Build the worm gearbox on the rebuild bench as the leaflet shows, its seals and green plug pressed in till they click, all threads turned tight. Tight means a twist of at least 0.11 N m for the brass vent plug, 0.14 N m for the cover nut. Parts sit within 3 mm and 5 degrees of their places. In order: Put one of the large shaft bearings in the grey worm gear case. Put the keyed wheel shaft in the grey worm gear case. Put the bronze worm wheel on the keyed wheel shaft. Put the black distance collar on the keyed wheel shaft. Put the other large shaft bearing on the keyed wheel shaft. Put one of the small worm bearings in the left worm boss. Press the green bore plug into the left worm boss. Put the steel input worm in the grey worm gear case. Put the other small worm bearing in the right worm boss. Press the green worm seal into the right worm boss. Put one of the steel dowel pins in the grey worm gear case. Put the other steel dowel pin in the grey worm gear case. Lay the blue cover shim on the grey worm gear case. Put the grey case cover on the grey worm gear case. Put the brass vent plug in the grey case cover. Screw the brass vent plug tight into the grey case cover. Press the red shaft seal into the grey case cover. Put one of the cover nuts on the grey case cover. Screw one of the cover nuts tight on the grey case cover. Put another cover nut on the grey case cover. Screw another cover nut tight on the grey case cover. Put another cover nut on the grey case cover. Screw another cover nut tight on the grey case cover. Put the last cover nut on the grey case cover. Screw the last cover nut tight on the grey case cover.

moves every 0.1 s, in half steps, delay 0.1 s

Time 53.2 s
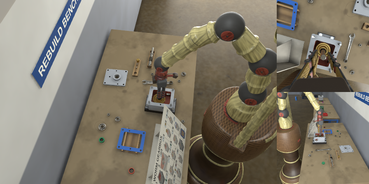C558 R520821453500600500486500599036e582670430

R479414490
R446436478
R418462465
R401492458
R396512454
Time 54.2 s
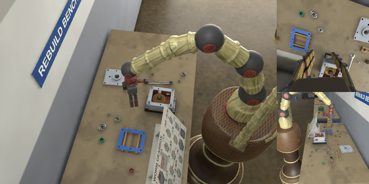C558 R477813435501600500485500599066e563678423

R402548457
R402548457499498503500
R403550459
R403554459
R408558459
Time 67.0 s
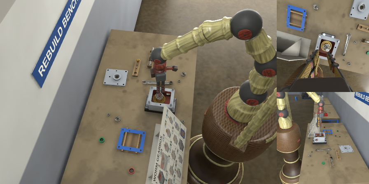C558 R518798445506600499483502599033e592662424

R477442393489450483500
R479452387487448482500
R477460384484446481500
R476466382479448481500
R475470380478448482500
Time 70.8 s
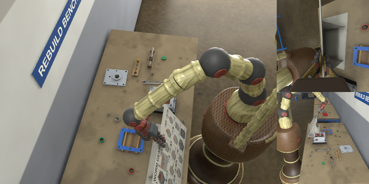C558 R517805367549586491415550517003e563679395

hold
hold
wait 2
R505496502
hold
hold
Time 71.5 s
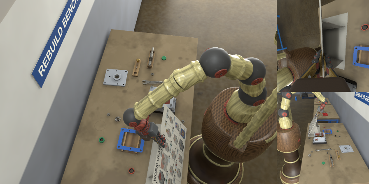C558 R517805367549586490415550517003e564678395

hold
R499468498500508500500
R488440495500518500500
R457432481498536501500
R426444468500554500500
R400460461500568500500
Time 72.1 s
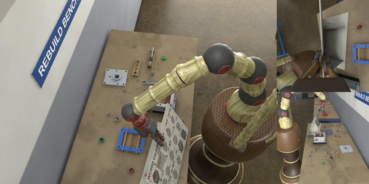C558 R513796365547587483418550529003e566675397

R390476455500578500500
R389486453498584501500
R390490455498586501500
R390494455498588501500
R390498455498588501500
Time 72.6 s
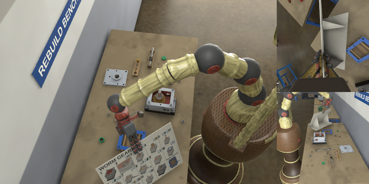C558 R483790353524587456460550577003e559679400

R388504456498586501500
R387510458500582500500
R394524459500574500500
R405532463499566503500
R438540475497548504500
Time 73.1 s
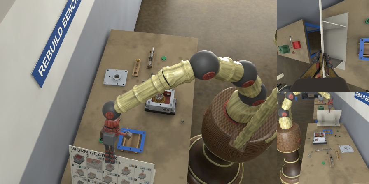C558 R452794342486587453526549583003e554684395

R470538489497530504500
R493532499498514501500
R503524501
hold
R504502500
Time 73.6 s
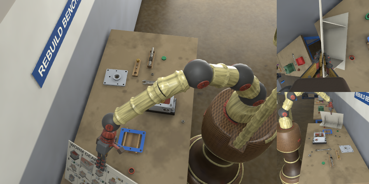C558 R442805338473587458546550573003e550690391

hold
hold
R504500498500500500524
hold
hold
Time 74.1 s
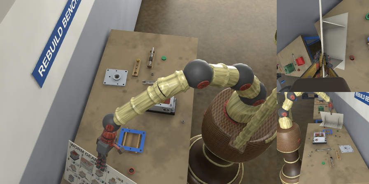C558 R443805338473587458546550573003e550690391

hold
hold
hold
hold
hold
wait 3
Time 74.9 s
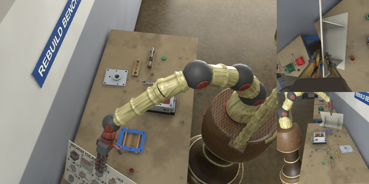C558 R442806338473587458546550573023e550691391

hold
hold
hold
R511472512
R517448525
R522432531
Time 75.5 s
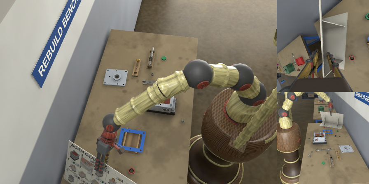C558 R443804339474587458546550573030e551689392

R524436535502500499524
R524438548506496499500
R524446566511492499500
R524474591514488497500
R520506611516486496500
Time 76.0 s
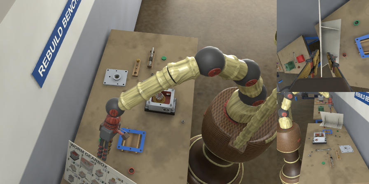C558 R449788351474588460544547576034e560679398

R516538615518484495500
R510556614519482497500
R507568606521482496500
R507572602522482495500
R505576598521480494500
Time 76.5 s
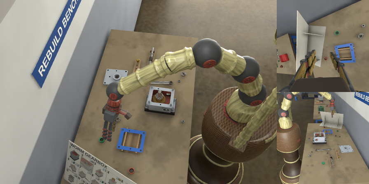C558 R452798380482594471532533589054e557680407

R505580598520480495500
R502580597520480495500
R503580595520482495500
R504584592520482495500
R505588589517482494500
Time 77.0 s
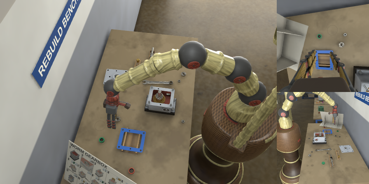C558 R452820407492599486517515597054e547691415

R502590584517484494500
R501590573515484495500
R502580553512488496500
R502564530508492498500
R504534512
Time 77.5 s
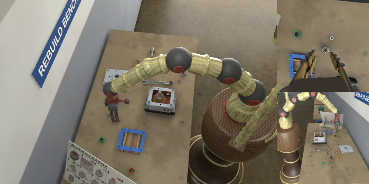C558 R453844427500600498502502600054e536707421

R504508503503498501500
R504496500
hold
R503502501500500500491
R504520503
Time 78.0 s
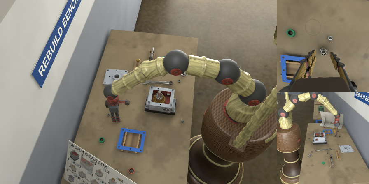C558 R453849429500600500500500600054e534711421

R504538504
R504542504
R504534503
R503522501
R503512501
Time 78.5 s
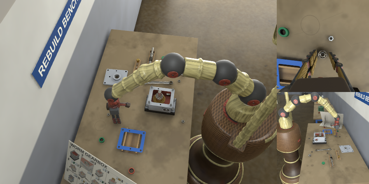C558 R453858429501600500500500600045e531717422

R504504500
R504502500
hold
hold
R504494500
R504486500
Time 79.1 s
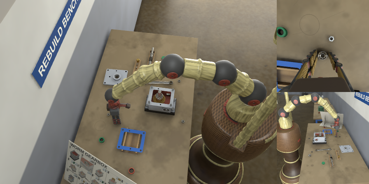C558 R453860429500600500500500600045e531718422

R504484500
hold
hold
hold
hold
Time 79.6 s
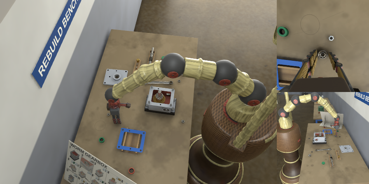C558 R453858429500600500500500600045e532717422

hold
R503496501500500500460
R503496501500500500460
R503496501500500500460
hold
R503496501501500502460
hold
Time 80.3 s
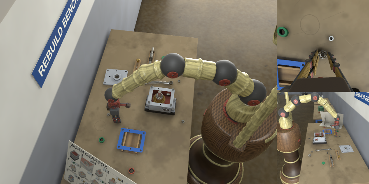C558 R453858430500600500500500600034e531717422

hold
hold
hold
hold
hold
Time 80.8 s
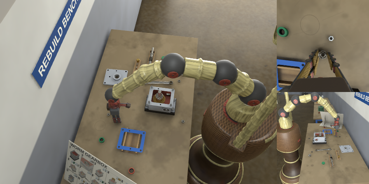C558 R453858430500600500500500600033e532717422

hold
R508468498506492499500
R521442496516482496500
R548436489531466491500
R582450481543452483500
R598464477550442475500
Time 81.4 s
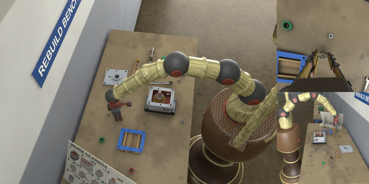C558 R458850429502599512486488598033e535709417

R598476477554440468500
R596488481553442462500
R591492481552446456500
R591496481551450450500
R591496481551454445500
